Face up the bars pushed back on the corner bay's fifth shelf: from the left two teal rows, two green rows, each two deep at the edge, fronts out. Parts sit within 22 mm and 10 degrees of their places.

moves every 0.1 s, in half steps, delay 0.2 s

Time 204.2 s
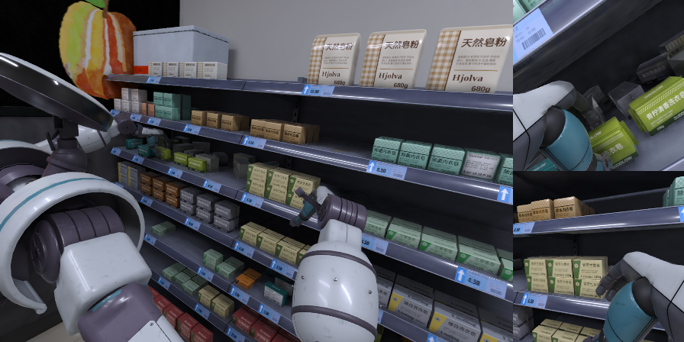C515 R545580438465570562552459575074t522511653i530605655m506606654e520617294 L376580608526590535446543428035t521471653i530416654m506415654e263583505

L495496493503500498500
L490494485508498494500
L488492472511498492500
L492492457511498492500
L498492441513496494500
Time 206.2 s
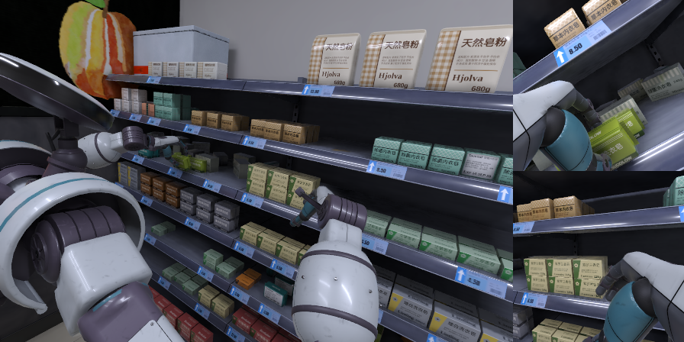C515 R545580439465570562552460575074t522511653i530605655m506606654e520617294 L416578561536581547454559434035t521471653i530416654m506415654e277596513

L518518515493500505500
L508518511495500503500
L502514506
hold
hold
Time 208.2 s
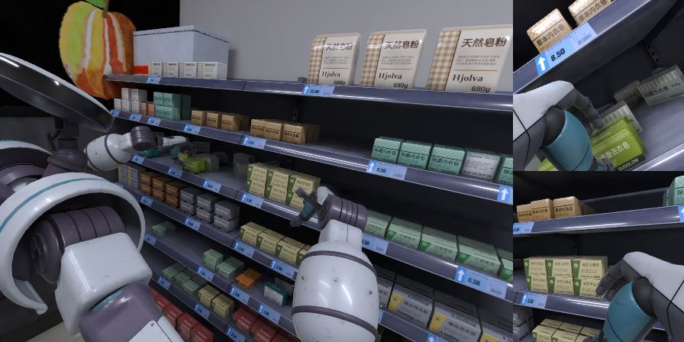C515 R545580439465570562552460575074t522511653i530605655m506606654e520617294 L421577562536579550455561434051t522478653i530406654m505406655e286600517

L437498518507482478500
L429498531503480476500
L422496542499478474500
L416494554495476472500e435454455
L411494565493472469500e436446457
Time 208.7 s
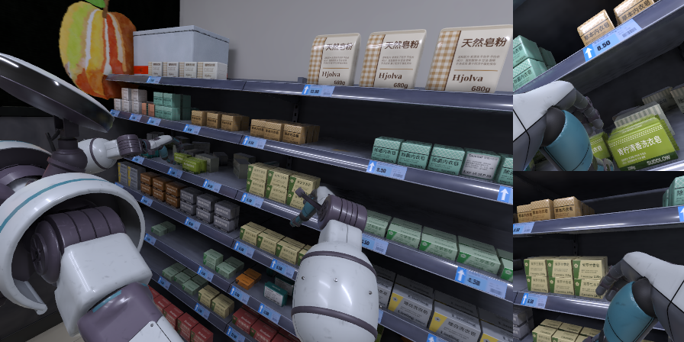C515 R545580438465570562552459575074t522511653i530605655m506606654e520617294 L406575566542568560478572434051t522478653i530406654m505406655e269597507

L407492573492470464500e445442460
L404492579492468461500e457442467
L404490582493468459500
L403488585492466457500
L404484587493466456500
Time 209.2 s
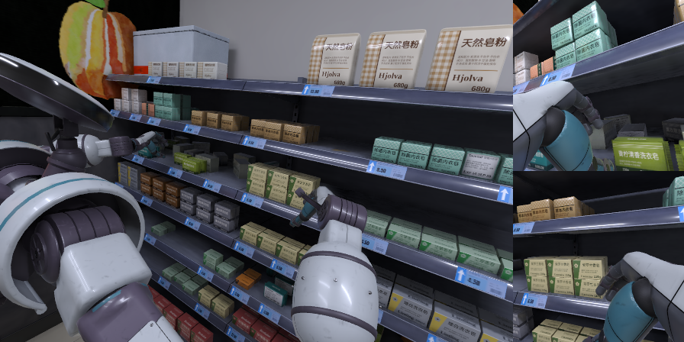C515 R545580438465570562552459575074t522511653i530605655m506606654e520617294 L383573584547558566517568428051t522478653i530406654m505406655e254583497

L406482585496466456500
L405482584497468458500
L407482583500468461500
L407482580502470464500e506524505
L410490578505472472500e507530507
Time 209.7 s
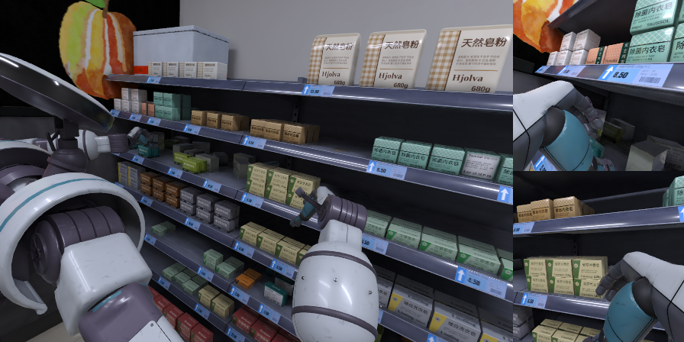C515 R545580438465570562552459575074t522511653i530605655m506606654e520617294 L359568606547543577559550436051t522478653i530406654m505406655e250573493

L409492579505474479500
L410500580506476488500
L410500580507476495500
L414508582508478504500e525558519
L419510586506480513500e534558525
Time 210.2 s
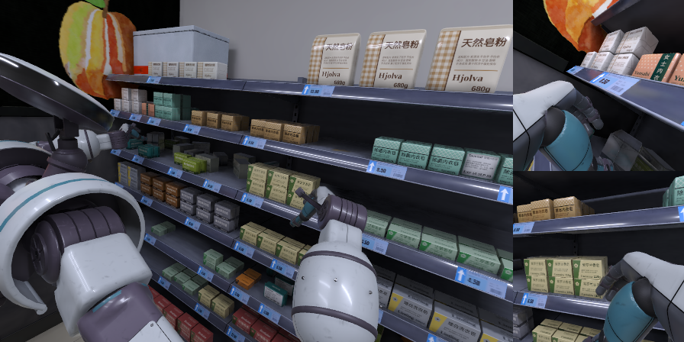C515 R545580438465570562552459575074t522511653i530605655m506606654e520617294 L336564627537531587579538453051t522478653i530406654m505406655e251579494

L431518590504482519500e545560532
L444526591500482524500e556564539
L460530586496484525500e563556544
L471524581491486526500
L482516571487486519500
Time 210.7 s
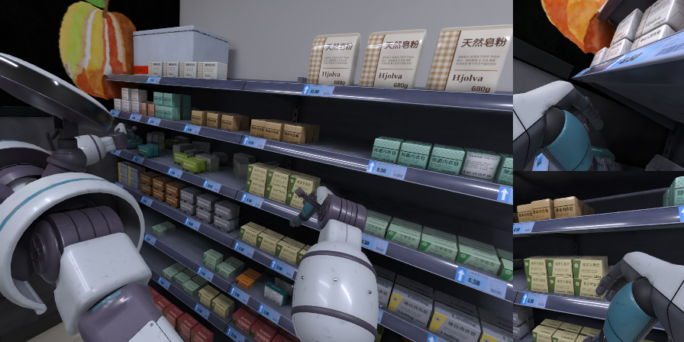C515 R545580438465570562552460575074t522511653i530605655m506606654e520617294 L317568649518533593579551466051t522478653i530406654m505406655e260593501

L489512561483488514500
L493510549481490508500
L493510539481492504500
L495510528483494500500
L497508517487496499500
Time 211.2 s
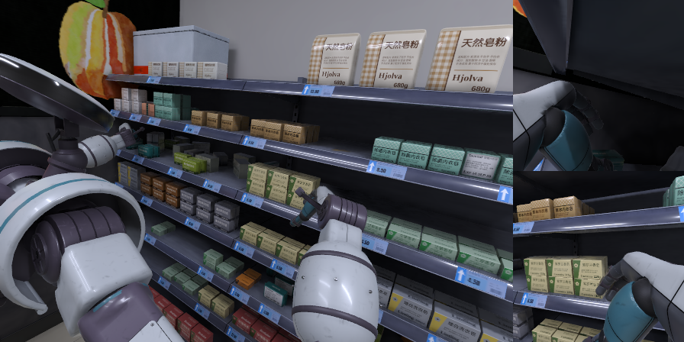C515 R545580439465570562552460575074t522511653i530605655m506606654e520617294 L312571665504547588576556467051t522478653i530406654m505406655e276600511

L500506507493498500500
hold
hold
hold
L498504504496500498500t500503500i499497500m500496500
L493510507492498496500t500506500i499494500m500494500
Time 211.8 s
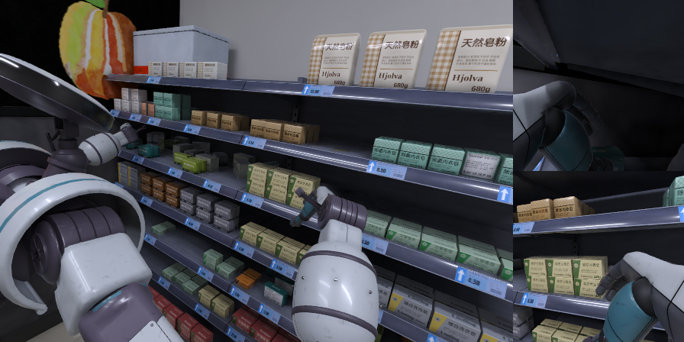C515 R545580438465570562552460575074t522511653i530605655m506606654e520617294 L311573668502553585577553464051t522478653i530406654m505406655e282600515

L490516510487498495500i500495500
L489522508484500491500
L489526505482500488500
L491528501482500488500e503488505
L496522501486502490500e501492502
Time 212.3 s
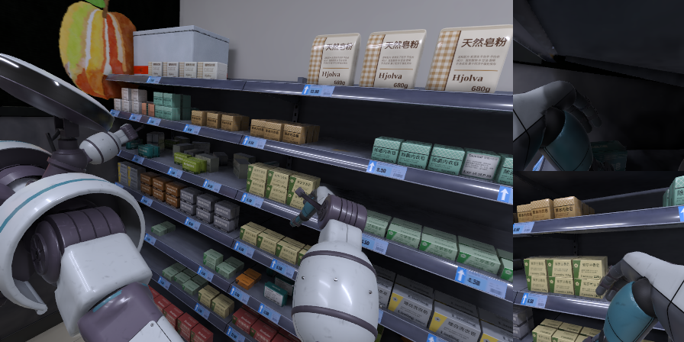C515 R545580439465570562552460575074t522511653i530605655m506606654e520617294 L309576670504560580579547461062t521483653i530401654m505401655e284599517

L496516498490502492500e498494501
L499512498492502496500
hold
hold
hold
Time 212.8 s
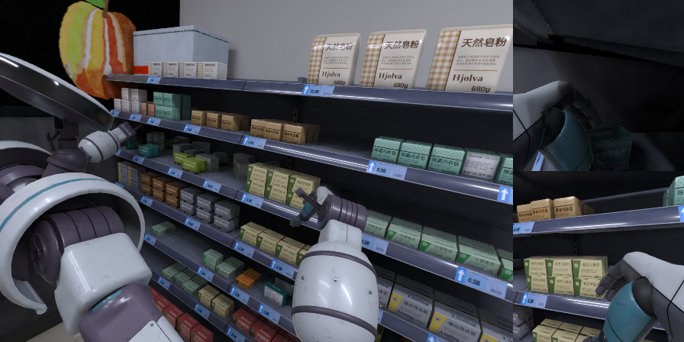C515 R545580438465570562552460575074t522511653i530605655m506606654e520617294 L308582670510568573582536455063t521483653i530401654m505401655e284598517

L500502500t500495500i500503500m500504500
L500504500t500493500i500505500m500505500
L500504500i500505500m500505500
L500504500t500496500i500505500m500505500
L500504500t500497500i500505500m500505500
L500504500t500497500i500504500m500505500
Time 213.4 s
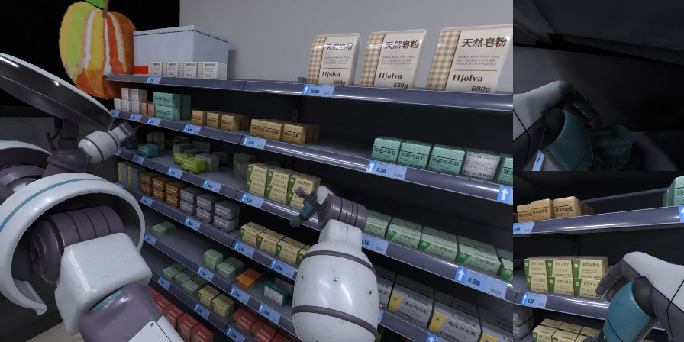C515 R545580438465570562552460575074t522511653i530605655m506606654e520617294 L308583670510568572582536455052t522478653i530405654m505405655e284598517

Lt500497500i500504500m500505500
Lt500497500i500504500m500505500
Lt500496500i500504500m500505500
Lt500501500i500499500m500505500
Li500499500m500505500
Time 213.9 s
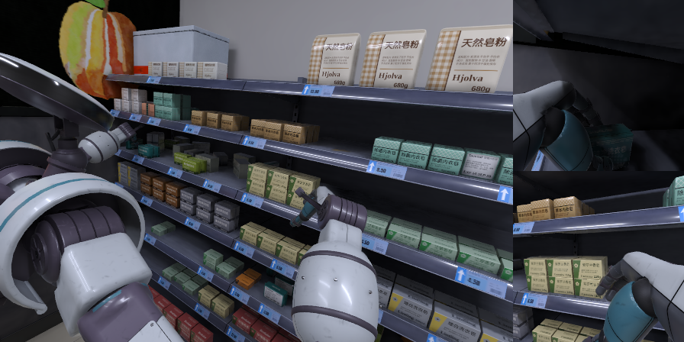C515 R545580438465570562552460575074t522511653i530605655m506606654e520617294 L308583670510568572582536455042t522474653i530412655m505413655e284598517

Lm500505500
Lm500502500
Lt500491499i500505499m500502499
L499494498504500502500t501485497i500509498m501504498
L499488496509500506500t500488498i500507499m500503498
L497482495512500506500t501487498i500507499m500504498
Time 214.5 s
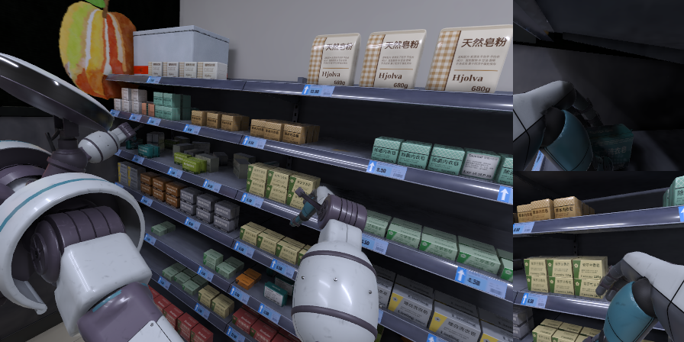C515 R545580438465570562552459575074t522511653i530605655m506606654e520617294 L308583670510568572582536455039t522474653i530412654m505419655e284598517

L495482493512500506500t502485497i499508498m500505498
L497488495t502484497m501506498
L500492497t502482496i500509498
Lt503480496i500510498m500507498
Lt503477494i500512497
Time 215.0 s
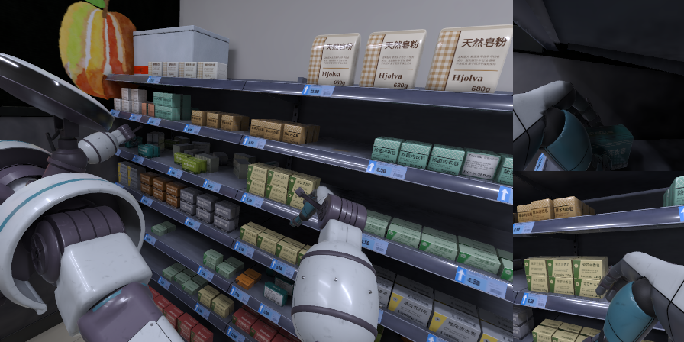C515 R545580439465570562552459575074t522511653i530605655m506606654e520617294 L307580669507563577580543458035t521472653i529415654m506419654e281598515

L499498498503500500500m500508497
L498492494507500500500t503475494i500515497m501510497
L498486490513502501500
L499484481519504499500
L502484474522506497500
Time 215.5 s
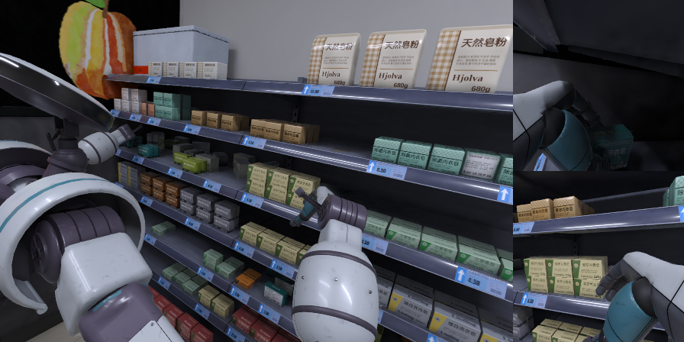C515 R545580439465570562552460575074t522511653i530605655m506606654e520617294 L307579669507561579580544459034t521471653i530415654m506420654e281599515

L502482464525508490500
L505478455525510483500e439490458
L509472447522510475500e437480456
L516462442519510467500
L522452438513512459500t504474493i499513496m500509497
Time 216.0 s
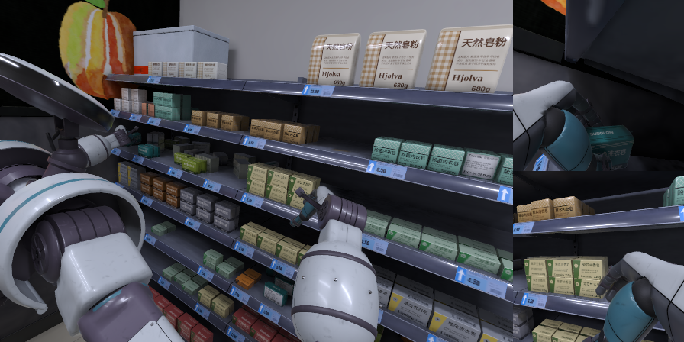C515 R545580439465570562552459575074t522511653i530605655m506606654e520617294 L308575662515545588581546463034t521472653i530416654m506420654e269599507

L533450435508514455500
L543446433503516456500e459462470
L552452434500518458500e464460474
L559460441495520462500e472470478
L566476448493522469500e482482485
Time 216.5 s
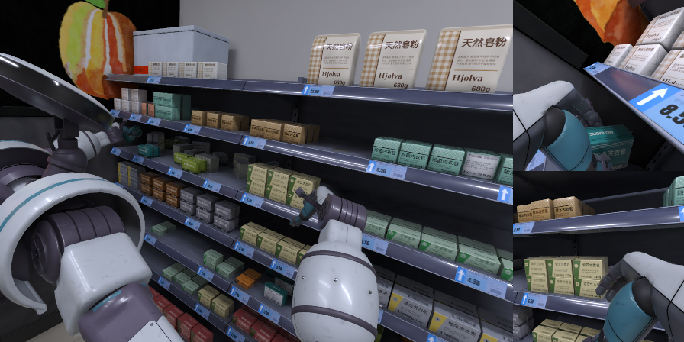C515 R545580439465570562552459575074t522511653i530605655m506606654e520617294 L316563646536526590588522458034t521472653i530416654m506420654e257592498

L571488458492526474500e490498490
L571498465493530476500e494508492
L571502472494532477500
L573504478493532480500
L575504482493532480500e505506504
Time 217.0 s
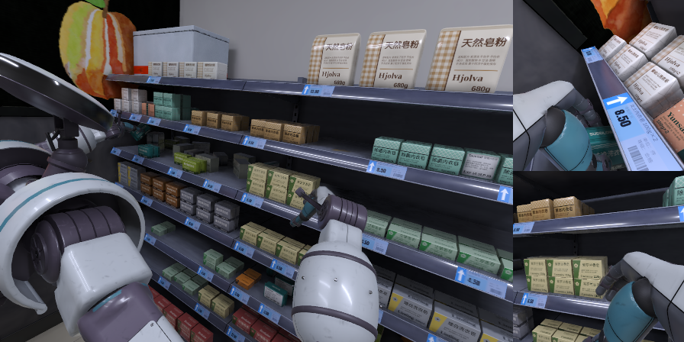C515 R545580438465570562552460575074t522511653i530605655m506606654e520617294 L333558633559517579580496441034t521472653i530416654m506420654e253589494

L576504486495534482500e507502507
L574504490497536482500e509500509
L573504493497536485500e507492510
L570506492498536490500t505474493
L569510491499536496500
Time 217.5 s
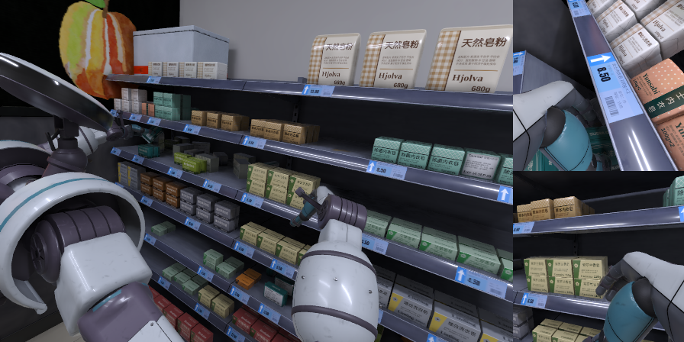C515 R545580438465570562552460575074t522511653i530605655m506606654e520617294 L353559628581509558558481421034t521472653i530416654m506420654e255591495

L565516491502536503500
L556516493507536510500
L545514495512532514500
L537512496514528517500
L529510497515526519500
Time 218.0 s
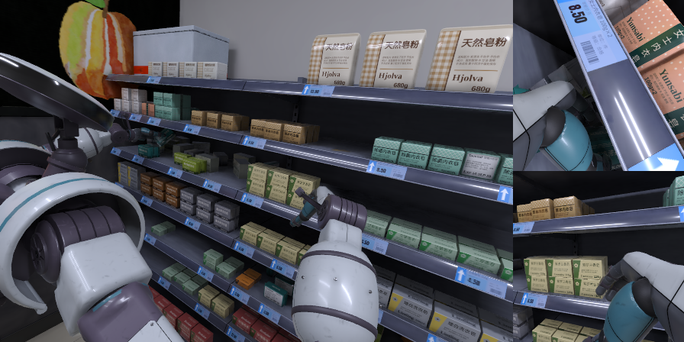C515 R545580439465570562552460575074t522511653i530605655m506606654e520617294 L372562624595508530531480407034t522472653i530415654m506420654e258589499

L525508497517524517500
L520506498519524516500
L518508497521524517500
L513506498523524516500
L510508498523524516500
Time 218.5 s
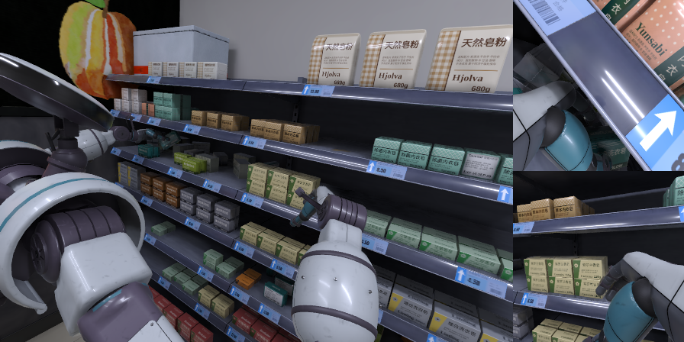C515 R545580439465570562552460575074t522511653i530605655m506606654e520617294 L379566622598520509510497401034t522472653i530415654m506420654e264593504

L508506497524524517500
L503506498526524516500
L500506497526524516500
L498508497526524516500
L493508497524524517500e531506520
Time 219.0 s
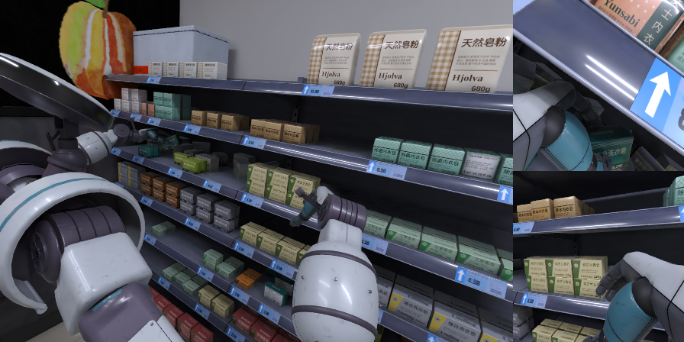C515 R545580439465570562552460575074t522511653i530605655m506606654e520617294 L382568621594534494487518402034t522472653i530415654m506420654e272601508

L492510499524524517500
L492516496522522521500
L493522493522520524500
L496528488518518526500
L501538487512516528500
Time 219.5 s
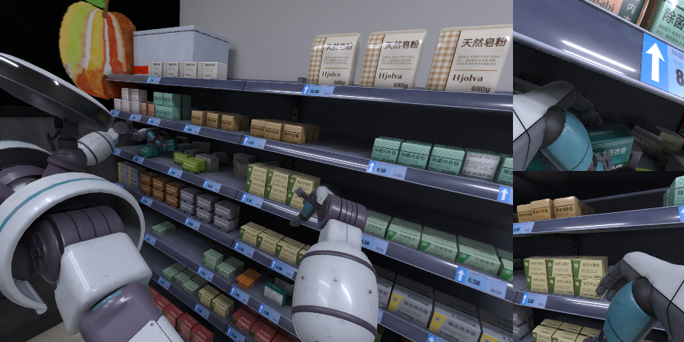C515 R545580439465570562552460575074t522511653i530605655m506606654e520617294 L380572620585551484464534413034t522472653i530415654m506420654e280604513

L504540492504510524500
L505540497500506517500
L504534499496504512500
L501524502
L500512503498502504500
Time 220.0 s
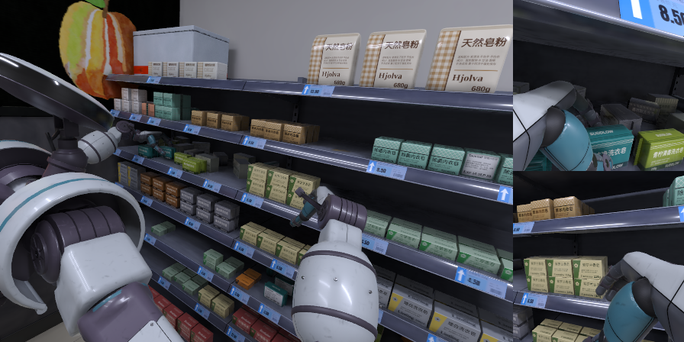C515 R545580439465570562552460575074t522511653i530605655m506606654e520617294 L379582618571568481447533421034t522472653i530415654m506420654e283602515

Lt501475493m500508497
hold
hold
R495496496503500500500 Lt500487498i500508499m500504499
R490492490506500501500 L501504502t500501500i500501500m501500500
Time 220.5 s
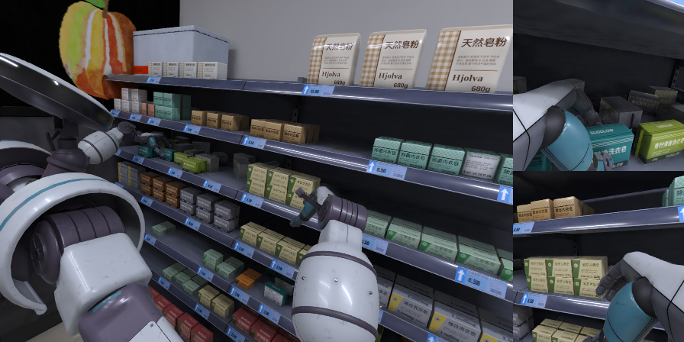C515 R545580438465570562552459575074t522511653i530605655m506606654e520617294 L380584618568570479445530422033t524471653i530415654m505420654e284602516

R484488484507500500500 Li500499500
R479486481507500500500 L500500500m500499500
R474482474508500501500 L497490500502500496500t499500500i500499500
R473480468511500502500 L494478499504502492500t499501500i500499500m500499500
R473480468510500500500 L492468499505504489500t499504500i500495500m500495500
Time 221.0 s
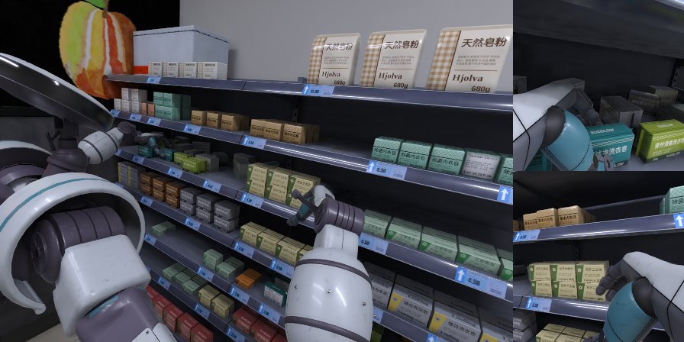C515 R541578435465566566553456573074t522511653i530605655m506606654e517622294 L380584618568570478445529422037t524473653i530413654m506419655e284601516

R476484473507500500500 L492462496504506488500t499507500i500491500m500489500
R482486481506498501500 L488458489506510484500t498505500m500490500
R487490485504498502500 L484462484505514479500t499501500i500497500e502508499
L481470477502516474500i500502500
L481482469497516471500
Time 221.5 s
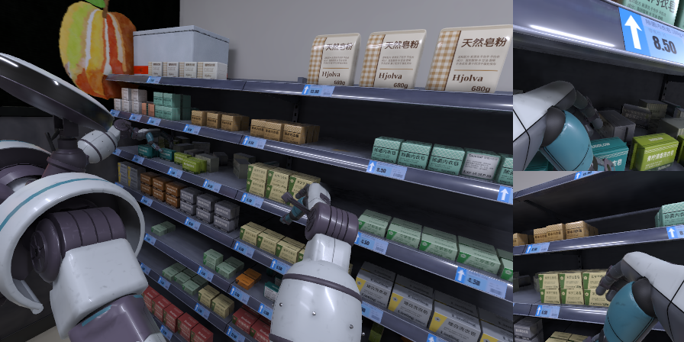C515 R536573428465561571553451569074t522511653i530605655m506606654e511631294 L377575616574563478445539427053t522479653i530404655m506408655e285602516

R500500500500500500500 L486494459492510471500t499499500
L487500450490502475500
L491502442491498484500
L494504439493496490500
L501510436496496498500
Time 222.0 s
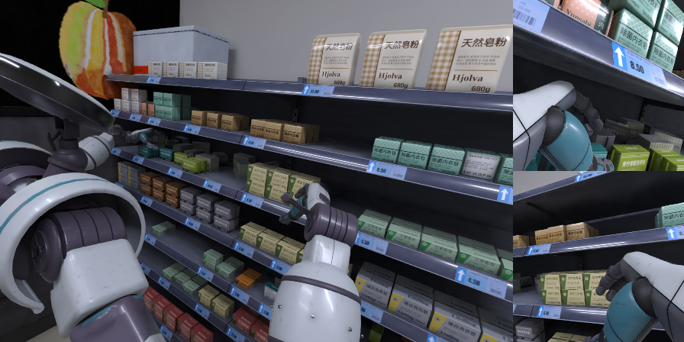C515 R535573428464561571553451569074t522511653i530605655m506606654e510632294 L374571606584544470449548429051t521478653i530406655m506407655e281610511

L505516433498496504500e437500449
L506516432501496509500
L506514428504496512500
L502514430505498514500
L499510432506498513500
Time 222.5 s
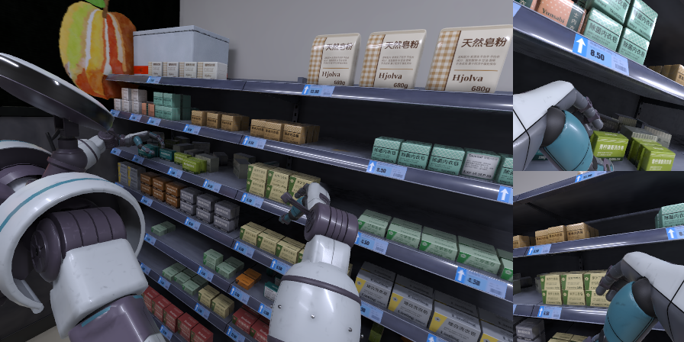C515 R535572428464561571553451569074t522511653i530605655m506606654e510632294 L374574589585546474452547426051t521478653i530406655m506407655e266613498

L494510436505496511500
L488508435505496511500
L486504434504494512500
L485504430504494512500
L489504422505494514500
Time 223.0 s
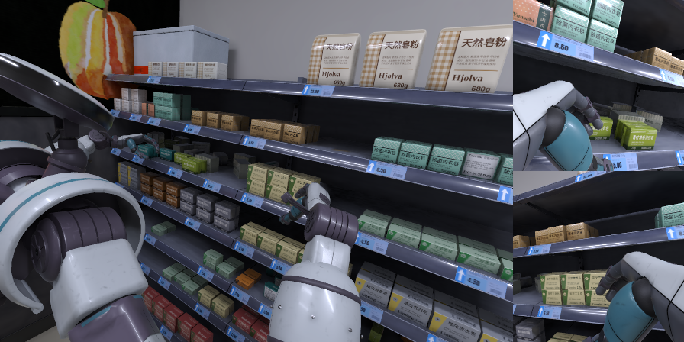C515 R535573428464561571553451569074t522511653i530605655m506606654e510632294 L373577572581555480451545426051t521478653i530406655m506407655e254612486

L492506415506496515500
L499506418505498514500
L502508426504498512500
L504508436502500510500e489508474
L505508448501500509500e489502478
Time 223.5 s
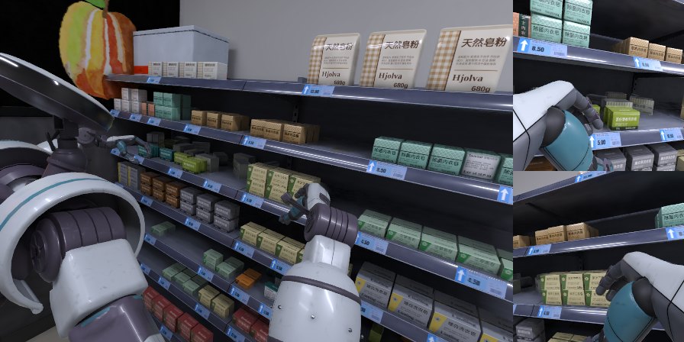C515 R535572427464561571553451569074t522511653i530605655m506606654e510632294 L370579553575565487450543425051t521478653i530406655m506407655e248617474

L504508461500500507500
L502506472502500506500
L501502484
hold
L500500500
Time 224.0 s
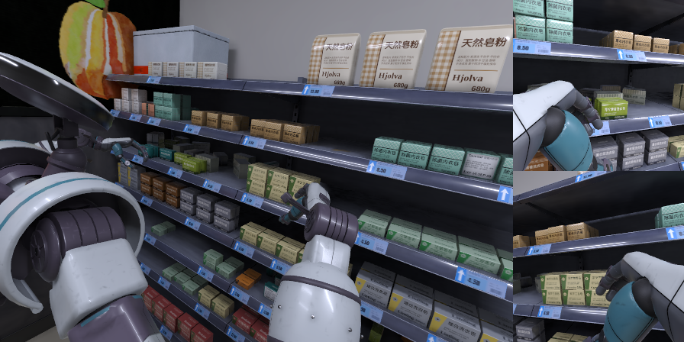C515 R535573428464561571553451569074t522511653i530605655m506606654e510632294 L371581542571570490448541425051t521478653i530406655m506407655e246619468

hold
hold
B501502500
B502506500
B503512500
B503517500
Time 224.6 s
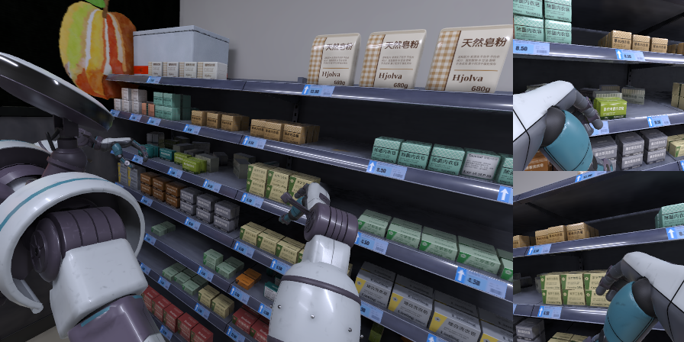C515 R535573428464561571553451569074t522511653i530605655m506606654e510632294 L371581542570570489448541425051t521478653i530406655m506407655e246619468

B504521500
B506525501
B507529501
B508533501
B508535500
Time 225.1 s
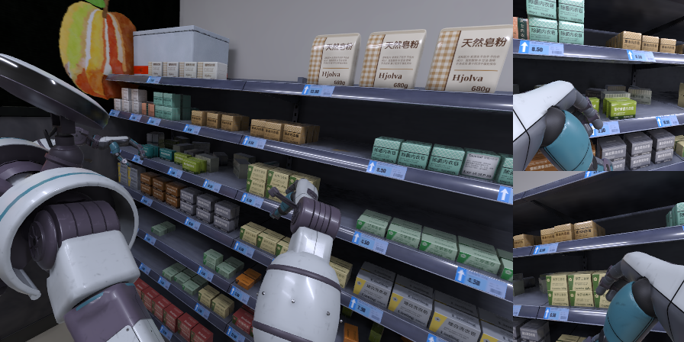C515 R528572435464561571553451569074t522511653i530605655m506606654e504632300 L363581549570570490448541425051t521478653i530406655m506407655e240619475

R497498502 B509537500
B509539500
B509540501
B509540501
B509539501
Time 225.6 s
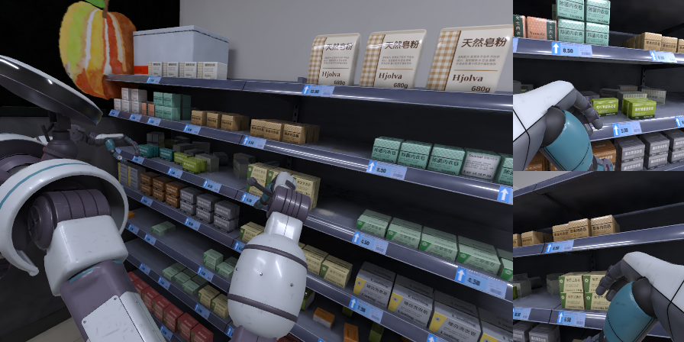C515 R515572450464561571553451569074t522511653i530605655m506606654e492632314 L350581564570570489448541425051t521478653i530406655m506407655e227619488

B509539500
B509537500
B509535500
B508532501
B507529501
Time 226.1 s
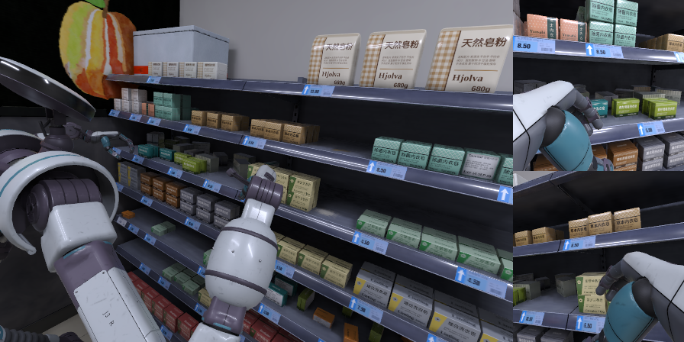C515 R501572466464561571553451569074t522511653i530605655m506606654e478632330 L336581579571570490448541425051t521478653i530406655m506407655e213619503

B506525501
B505521500
B504517500
B502512500
B501507500
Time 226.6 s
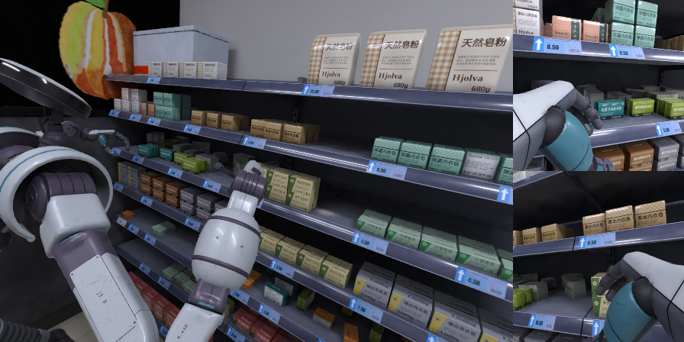C515 R492572476464561571553451569074t522511653i530605655m506606654e469632341 L327581589571570490448541425051t521478653i530406655m506407655e203619514

hold
hold
hold
hold
hold
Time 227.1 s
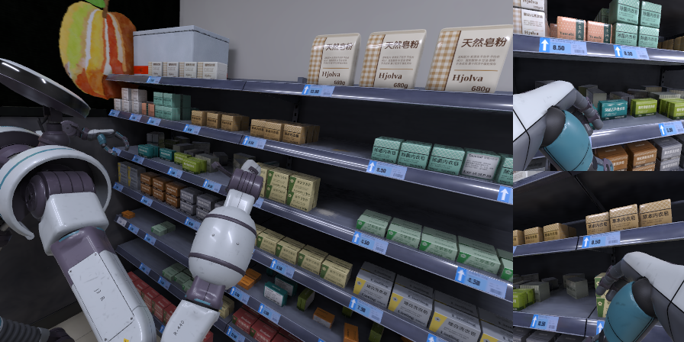C515 R490572478464561571553451569074t522511653i530605655m506606654e466632344 L325581591571570490448541425051t521478653i530406655m506407655e201619516

hold
hold
hold
L497500507503498498500t500501500i500499500m500499500
L494500516507498495500t500504500i500496500m500495500
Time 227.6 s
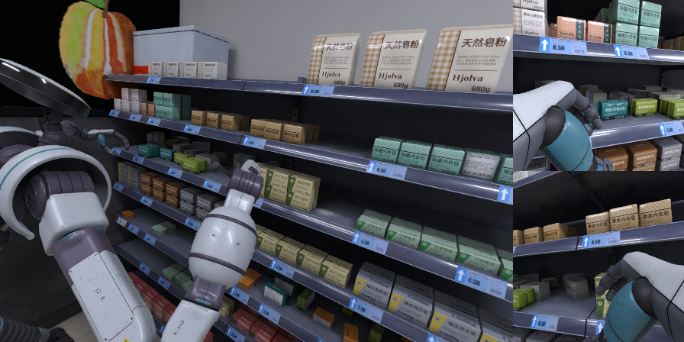C515 R490572478464561571553451569074t522511653i530605655m506606654e466632344 L325581591571570490448541425051t521478653i530406655m506407655e201619516

L489500527509496492500t500507500i500493500m500492500
L487498534512494489500i500494500
L484498543515492487500t500504500
L483496553518492487500
L484494565521490488500
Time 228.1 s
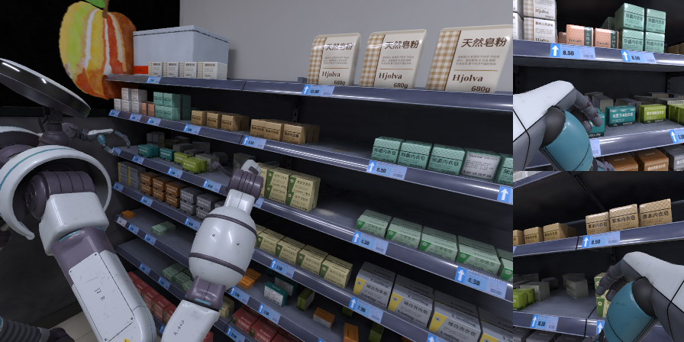C515 R490572478464561571553451569074t522511653i530605655m506606654e466632344 L323581597575566497453550427064t521484653i530400655m506399655e203623515

L486492575524486488500
L488494588525484487500
L492494601526482489500
L497496612525480495500
L502496615523478498500
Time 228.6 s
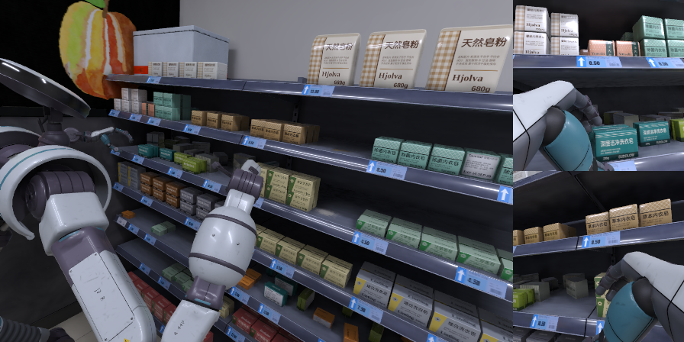C515 R490572478464561571553451569074t522511653i530605655m506606654e466632344 L320578616581556517467568434066t521485653i530399655m506399655e208630517

L506494615520476501500
L508494614517474500500
L509494611516474501500
L509498608514476500500
L511498604512478499500
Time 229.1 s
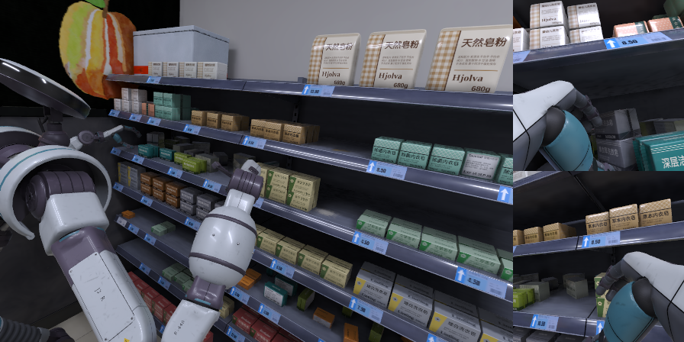C515 R490572478464561571553451569074t522511653i530605655m506606654e466632344 L321577647576550541479579442066t521485653i530399655m506399655e213625529

L512498599510480500500
L518496592508482502500
L523498589506486501500
L529498584502490503500
L536496580501494504500
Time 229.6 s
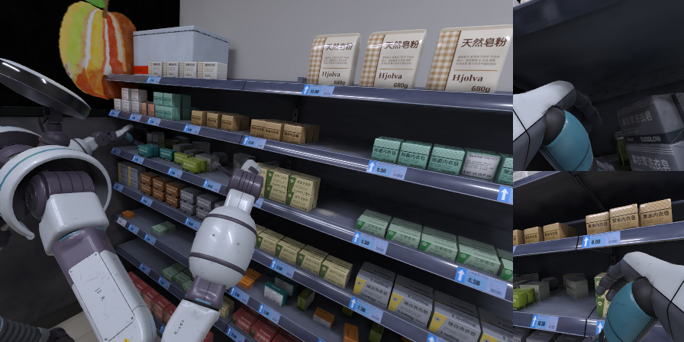C515 R490572478464561571553451569074t522511653i530605655m506606654e466632344 L324576673568547557487583446066t521485653i530399655m506399655e223622543

L542496571495500503500e564482558
L547496565490504502500e563474556
L550494555482508503500e562466554
L552494544478514503500e566464554
L551494528475520503500e563464549
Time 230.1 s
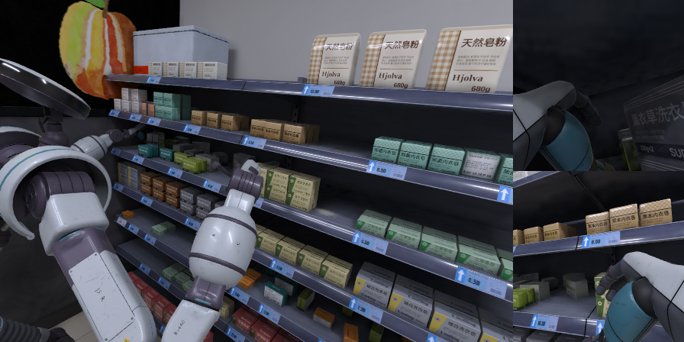C515 R490572478464561571553451569074t522511653i530605655m506606654e466632344 L334575692566551555485581443066t521485653i530399655m506399655e239618558

L549494517472522502500
L541496510475518503500
L536500507479516505500
L528504505485512506500
L519502504488508504500
